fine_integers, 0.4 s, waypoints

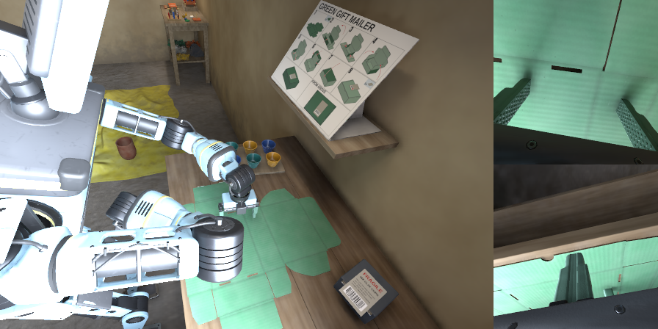R 273 -72 829, 39 0 -92, -1 100 0, 0. L 516 -31 795, 0 -1 -100, 100 -9 0, 110. Base. Camera 343 -511 1553, 27 67 -69, 95 -31 6
27273,-7188,82933,-131,27423,39,0,51572,-3091,79492,23155,21144,-89,10969,0,0,0

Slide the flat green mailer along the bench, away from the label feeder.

27298,-7158,82948,-132,27424,35,0,47215,-542,78058,23531,20882,-208,11000,16,-10,-2
